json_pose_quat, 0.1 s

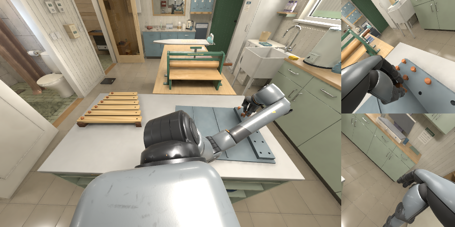R 586 -69 339, 0 0 -100, 100 0 0, 96, tips 17 -13 122, 29 106 123, 6 107 125, -18 107 121. L 575 510 116, 1 -1 -100, -41 -91 0, 9, tips 17 -34 123, 25 -58 124, 6 -60 124, -13 -40 60. Base. Head 83 45. Camera 60 80 588, 8 71 -70, 99 -12 0
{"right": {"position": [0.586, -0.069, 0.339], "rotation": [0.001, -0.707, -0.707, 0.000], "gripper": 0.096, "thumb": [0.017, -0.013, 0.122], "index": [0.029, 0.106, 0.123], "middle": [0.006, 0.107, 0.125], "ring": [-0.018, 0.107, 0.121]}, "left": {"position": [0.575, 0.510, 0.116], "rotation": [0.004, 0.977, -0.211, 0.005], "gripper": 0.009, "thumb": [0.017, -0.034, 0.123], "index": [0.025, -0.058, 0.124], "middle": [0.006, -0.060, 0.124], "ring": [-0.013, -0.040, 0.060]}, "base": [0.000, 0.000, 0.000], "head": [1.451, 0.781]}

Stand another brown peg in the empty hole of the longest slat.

{"right": {"position": [0.586, -0.068, 0.339], "rotation": [0.000, -0.707, -0.707, 0.000], "index": [0.029, 0.106, 0.124]}, "left": {"position": [0.540, 0.549, 0.128], "rotation": [0.003, 0.984, -0.177, 0.005], "gripper": 0.000, "thumb": [0.017, -0.046, 0.119], "index": [0.025, -0.053, 0.122], "middle": [0.006, -0.053, 0.122], "ring": [-0.013, -0.040, 0.058]}}
